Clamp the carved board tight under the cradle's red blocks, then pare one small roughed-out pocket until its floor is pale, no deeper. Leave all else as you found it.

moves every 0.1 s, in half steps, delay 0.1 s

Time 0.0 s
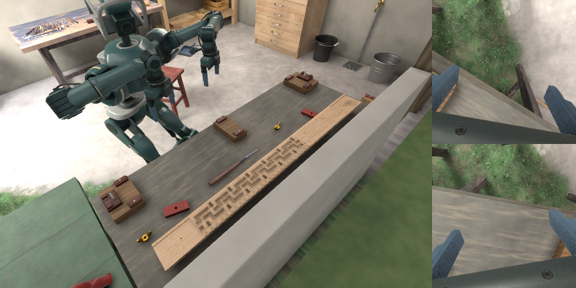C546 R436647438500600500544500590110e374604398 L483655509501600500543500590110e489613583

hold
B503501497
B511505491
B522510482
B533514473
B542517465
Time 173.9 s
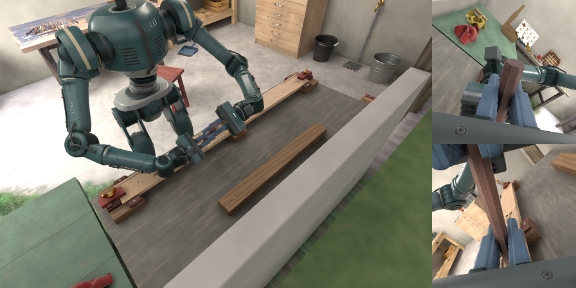C546 R485654406573505568556553436011e373640388 L482635388420512441444447564014e513632494

hold
hold
hold
hold
R500498500e498494493 L498498501
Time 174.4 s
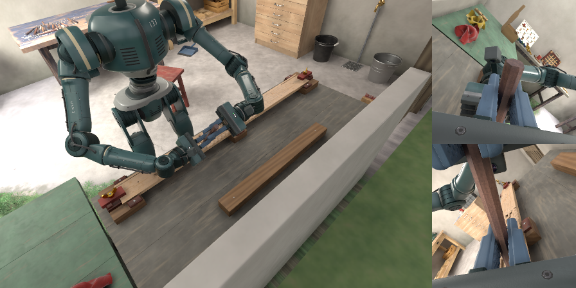C546 R485654406573505568556553436011e374640388 L482635388420512441444447564014e513632494

R500494500 L500494502
R504494501 L503492503
R507498504 L507496506
R507504504 L505504505
R504510501 L504510501
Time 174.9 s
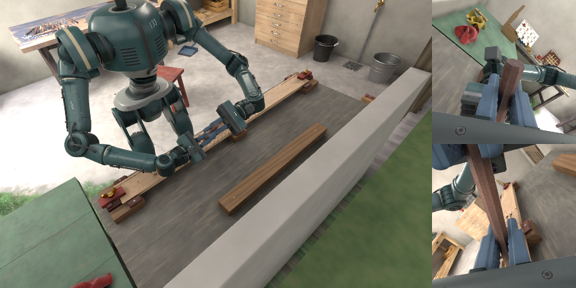C546 R486653407573505568556553436011e374639387 L482634388420512441444447564014e513632495

R502514499 L500514498e500496498
R502516499 L500516498
R500516498
L495514503
R495514503 L492512506
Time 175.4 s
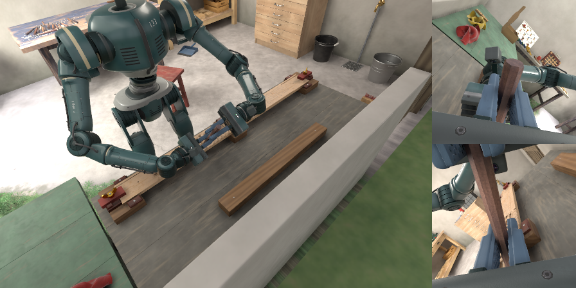C546 R486654406573505568556553437011e376639388 L484635388421512440444447564014e513631494

R494514507 L489512510
R492514508 L489512510
L489512510
R497514503
R498512501 L493510504
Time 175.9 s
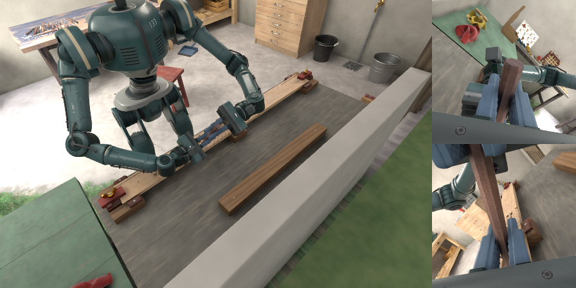C546 R485654408573504568556553437011e374639388 L483635389421512440444447564015e514632496

R498504500 L495502503
R500496498 L496494501
R503494497 L499492498
R503496495 L501494496
R503502497 L500502498
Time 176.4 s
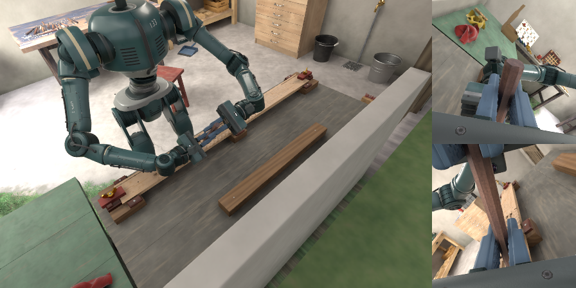C546 R486653407573505568556553436011e374639387 L482634389420512441444447564014e514631496

R502508499 L500508498
R502514499 L500512498
R503516497 L500516498
R500518498
L495516503
